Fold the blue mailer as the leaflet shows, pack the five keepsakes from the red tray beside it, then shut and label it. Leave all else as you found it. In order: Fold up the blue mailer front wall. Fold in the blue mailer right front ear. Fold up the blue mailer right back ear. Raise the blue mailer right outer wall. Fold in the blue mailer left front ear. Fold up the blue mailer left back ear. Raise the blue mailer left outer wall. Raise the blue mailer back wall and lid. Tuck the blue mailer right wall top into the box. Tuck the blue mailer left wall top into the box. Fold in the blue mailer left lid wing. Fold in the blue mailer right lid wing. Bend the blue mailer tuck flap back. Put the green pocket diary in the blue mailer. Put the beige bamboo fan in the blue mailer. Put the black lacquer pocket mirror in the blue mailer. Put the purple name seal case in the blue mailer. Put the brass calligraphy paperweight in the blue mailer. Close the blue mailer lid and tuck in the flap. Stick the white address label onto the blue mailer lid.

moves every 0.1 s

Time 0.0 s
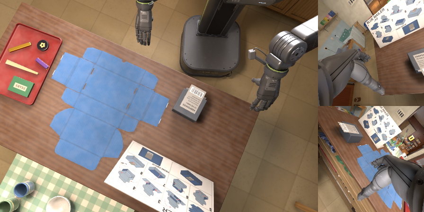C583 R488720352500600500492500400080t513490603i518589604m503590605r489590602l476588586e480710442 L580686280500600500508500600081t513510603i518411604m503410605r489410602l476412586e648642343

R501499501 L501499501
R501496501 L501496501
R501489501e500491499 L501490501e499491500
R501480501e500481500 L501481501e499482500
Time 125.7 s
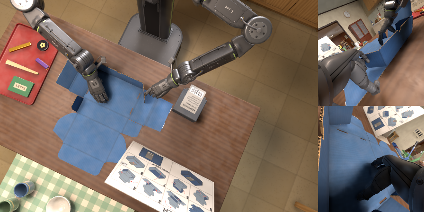C583 R432760297501600497535497406080t513489603i518589604m503591605r490590602l477588586e373697372 L490751297461592496574534558038t512496596i512427597m505463562r492466556l482467550e587690339

Rt501508502 L471493509510484510500i501498500
Rt500507502m501489503 L473494514510486511500
L476495517509489511500
Rt500506501 L480497519508491510500i501498499
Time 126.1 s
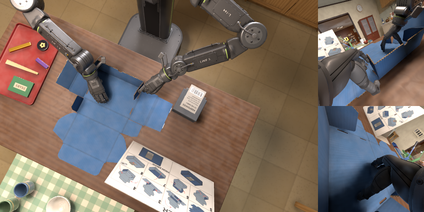C583 R432760297501600497535497406080t513489603i518589604m504591605r490590602l477588586e373697372 L481749302450587500560534573039t512496596i513426597m505463562r492466556l482467550e585695337

Rt500505501 L483499519507494509500t500497497i500502496
Rt500504500 L487500515505496506500t501495495i500505495
Rm501488502 L491501510i500506496
L493502507t501496497i501506498
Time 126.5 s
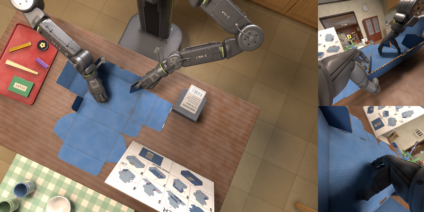C583 R432760297501600497535497406080t513489602i518589604m504591605r490590602l477588586e373697372 L477749307444583502554534577032t513491592i513431592m505463562r492466556l482467550e584698337

Rm501487503 L494502505t500495498i501505499e497502496
Rt500505501 L494502504t500496499i501505500
L494502504t500494500i500500501
Rm501486503 L495502503i500499500
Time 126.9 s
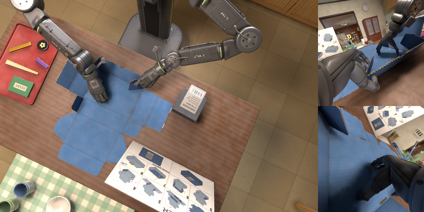C583 R432760297501600497535497406080t513489602i518589604m504591605r490590602l477588586e372697372 L475750308444583502554534577024t513485591i513434592m505463562r492466556l482467550e583699336

L495502503
L496502503
L495502503
Rm501486503 L495502503t500498499i500506499l500500499
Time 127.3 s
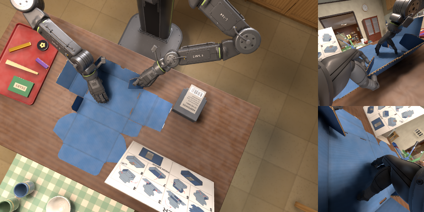C583 R432760297501600497535497406080t513489602i518589604m504591605r490590602l477588586e372697372 L474750309444583502554534577023t513483591i513433591m505463562r492466556l482467550e582700335

L496502503t501488496i502515495m500500498r500500498l500500498
Rm500485503 L496502502t502479492i504522490m500500497l501500498
L496501502t503480492i504518491r500500497l501500498
L497501501t503483493i503514495m500500497l501499498
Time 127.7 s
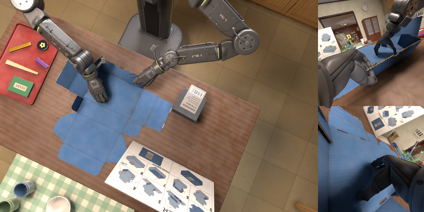C583 R432760297501600497535497406080t513489602i518589604m503591605r490590602l477588586e373697372 L473751310445583502554534577002t514472587i517453584m505463560r492466553l482467548e581702335

L497501501t503483493i501509500r500500498
Rm501485503 L496501501t503482492i501509499m500500497r500500498l500500498
Lt504480489i502511497r500500498l500500498
Rm502484503 L494502500t504479487i502512496m500500497r500500498
Lt504479486i502513496r500500498l500500498
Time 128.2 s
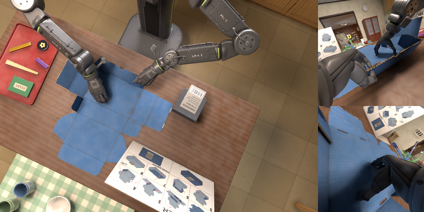C583 R433760297500600497535497406080t512489602i518589604m503590605r490590602l477588586e373697372 L473750310444583502553534577000t514471590i516454585m505462556r492466551l482466545e581702335

Lt504479485m500500498r500500498
R498510503 L495503501m500500498r500500498l500499498
R498501503
R496494504 L492503502m500500498r500499498
R485492507t501503501 L482503505
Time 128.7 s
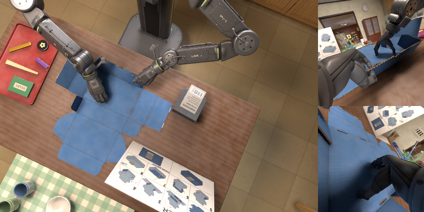C583 R432759297500600498534498406080t513493603i518589604m503585607r490590602l477588586e372697372 L472750310444583502553534577001t514471590i517454585m505462554r492465549l482465543e581702334

R473494511t500498500e485488514 L471503510
R464496513t500496500m500503499 L462501515
R462498514m499512498 L459500517t503479484i503513493r500499499
R461499514m499513498 L459500517e462526480
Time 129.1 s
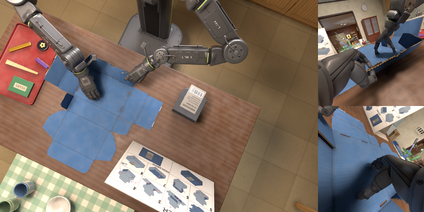C583 R422758301500600500535500406080t513490603i518589604m504580607r490590602l477588586e366693378 L461751314444583502553534577000t515471590i516454587m505462553r492464548l482465543e572710329

R461500514m499509498 L459500516e460524481
R461500514 L459500516e458523483
R464501513 L462500515e460522487
R475505509m500501500 L474500511e472515492
